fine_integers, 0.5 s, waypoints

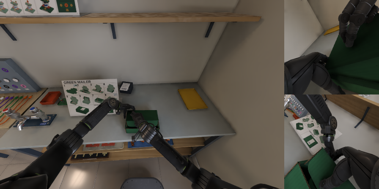R 471 52 121, 41 22 -89, 79 41 46, 67, tips 14 -1 104, 20 79 106, 5 78 105, -8 33 56, -17 32 50. L 562 97 57, -16 -18 -97, -64 76 -4, 81, tips 13 10 103, 17 -90 104, 3 -90 105, -11 -90 102, -24 -88 85. Base. Head 0 45. Camera 134 0 704, 71 0 -71, 0 -100 0
47124,5202,12070,14721,24250,5946,6698,1443,-114,10400,1961,7853,10573,540,7837,10524,-789,3343,5571,-1749,3243,5034,56189,9741,5682,9943,-27458,1723,8060,1279,1029,10330,1722,-8955,10366,346,-8983,10534,-1077,-8965,10179,-2360,-8832,8546,0,0,0,-47,7830

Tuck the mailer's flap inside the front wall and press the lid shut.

46680,5313,10154,16164,25529,2641,5333,1132,298,10504,1959,7867,10572,538,7851,10525,-889,3343,5564,-1813,3242,5027,56159,9763,5689,9921,-27470,1717,8060,1284,1029,10365,1823,-8505,10512,351,-8997,10532,-1073,-8968,10176,-2361,-8845,8551,14,-24,0,-52,7828
